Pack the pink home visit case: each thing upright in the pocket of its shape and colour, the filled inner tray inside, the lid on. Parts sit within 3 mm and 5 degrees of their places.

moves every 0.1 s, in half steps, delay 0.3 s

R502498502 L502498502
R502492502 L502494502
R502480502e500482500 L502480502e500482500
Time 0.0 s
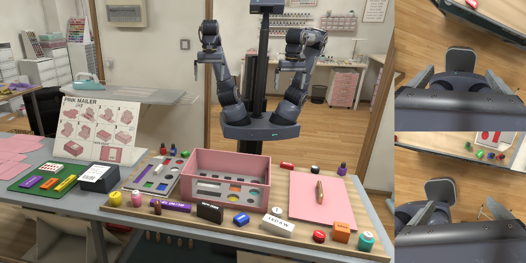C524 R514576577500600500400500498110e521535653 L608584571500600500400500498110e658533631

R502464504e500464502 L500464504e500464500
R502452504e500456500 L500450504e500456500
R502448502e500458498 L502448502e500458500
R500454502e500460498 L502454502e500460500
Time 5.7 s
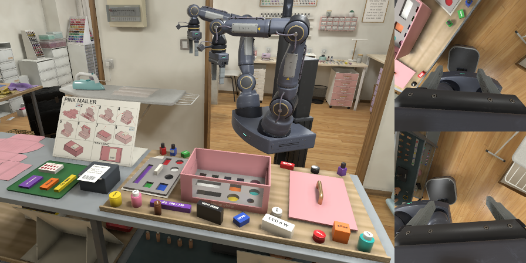C524 R496558670500600500474500597110e571518681 L525575561500600500467500594070e596516535

L565540422500488500500
L569540422498488500500
L571540424498490500500
L573542426500490500500
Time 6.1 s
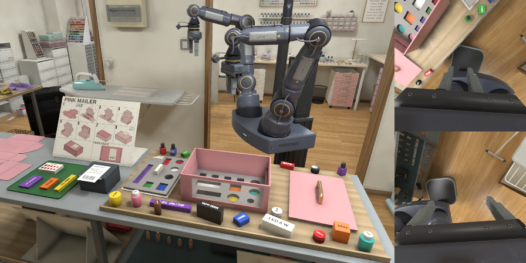C524 R496558670500600500474500597110e571518681 L538584543500600501459499591029e613519528

L574542430500488500500e575534492
L576542434498488500500e572536496
L578542437498488498500e572536504
L582542441500488498500
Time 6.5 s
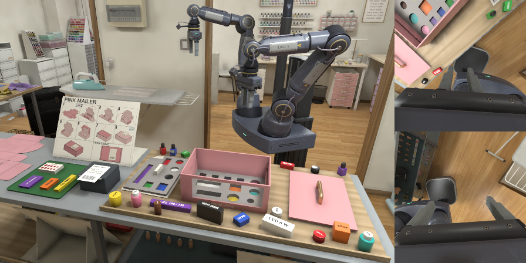C524 R496558670500600500474500597110e571518681 L553593527500600501452499588029e629525524

L583542447500488500500
L589544451498488500500
L591542455498488498500
L592542463498488498500e566548538
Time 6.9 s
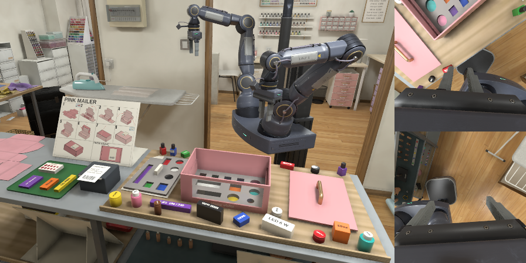C524 R496558670500600500474500597110e571518681 L571603513500600501444499583029e645533525

L596542470498488500500e565554546
L598540476498490500500e563554556
L599540482500490498500e554552563
L603542488500488498500e548554571
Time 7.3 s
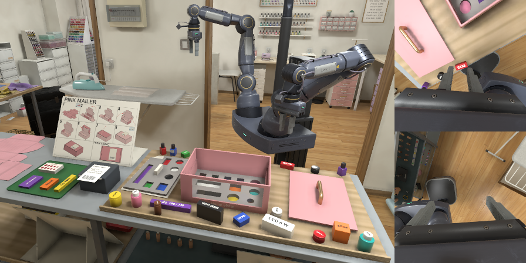C524 R496558670500600500474500597110e571518681 L591613505499600500437499577029e661544533

L603540494498488498500e540552576
L602538498498488498500e533550580
L604538500500488498500e525550578
L606538502500490498500e519550577
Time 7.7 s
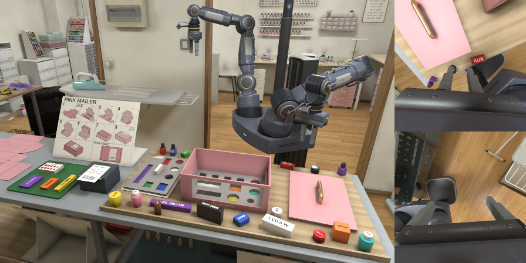C524 R497558670500600500474500597110e571518681 L612622502499600501431499572029e673556547

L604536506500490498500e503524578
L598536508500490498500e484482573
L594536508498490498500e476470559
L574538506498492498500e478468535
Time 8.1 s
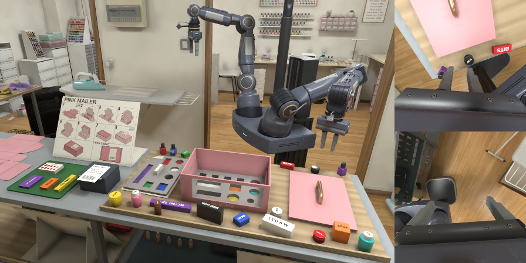C524 R497558670500600500474500597110e571518681 L637632503499600501425499566029e679568568

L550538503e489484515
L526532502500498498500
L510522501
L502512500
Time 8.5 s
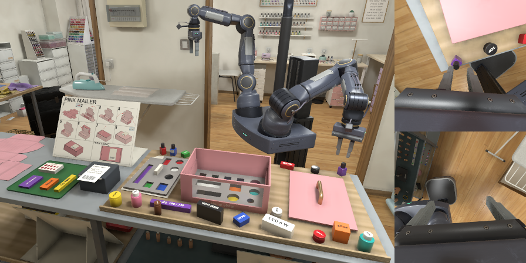C524 R497558670500600500474500597110e571518681 L652639504499600500421499562029e676564576

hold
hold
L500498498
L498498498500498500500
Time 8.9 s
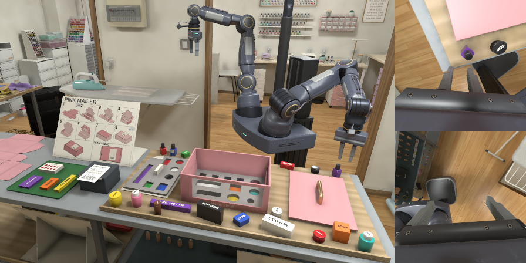C524 R497558670500600500474500597110e571518681 L655644504500600500421500561029e676564577

L488490495500494500500
L477484491500492500500
L469488486500488500500
L469498486500488500500
L477508491500492500500
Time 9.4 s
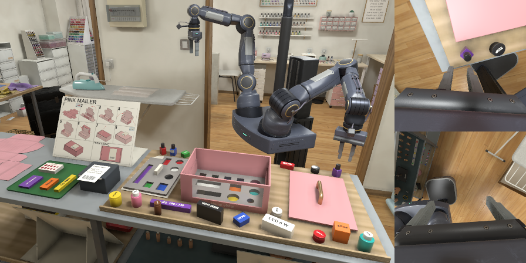C524 R497558670500600500474500597110e571518681 L653642504500600500419500559029e676564576

L490514497
hold
L500502500
hold
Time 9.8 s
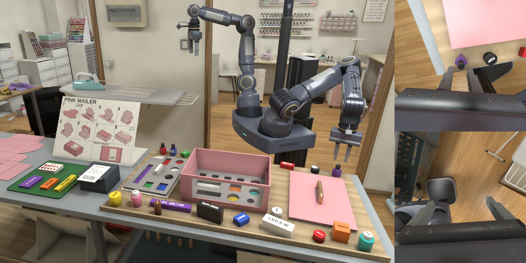C524 R497558670500600500474500597110e571518681 L647643501500600500415500553029e675560571

hold
L496510500
L494520500
L496530500e511518491
L498532500
